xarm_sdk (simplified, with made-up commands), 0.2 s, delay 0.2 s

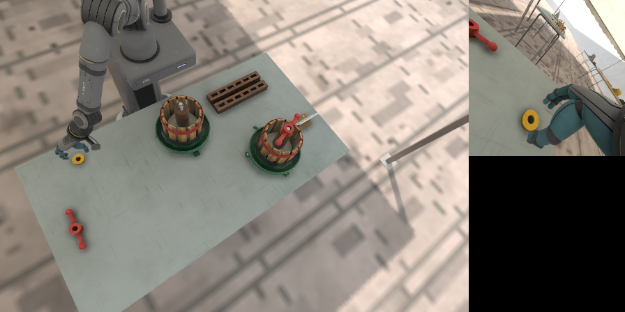R 286 -392 825, -1 -1 -100, -23 -97 1, 55, tips 13 5 104, 20 73 105, 5 73 105. Base. Camera 856 -231 1775, -25 32 -92, 56 82 13
arm.set_servo_cartesian([286.1, -391.5, 825.1, 179.5, 0.5, -13.2])
arm.set_gripper_position(580)
arm.move_thumb(12.7, 5.5, 104.3)
arm.move_index(20.3, 72.7, 105.3)
arm.move_middle(5.1, 73.4, 105.1)
base.move(0.0, 0.0, 0.0)

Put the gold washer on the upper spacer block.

arm.set_servo_cartesian([282.4, -403.4, 809.7, 179.7, 0.2, -14.8])
arm.set_gripper_position(573)
arm.move_thumb(12.7, 6.4, 104.3)
arm.move_index(20.4, 72.5, 105.3)
arm.move_middle(5.1, 73.3, 105.0)
base.move(0.0, 0.1, 0.0)
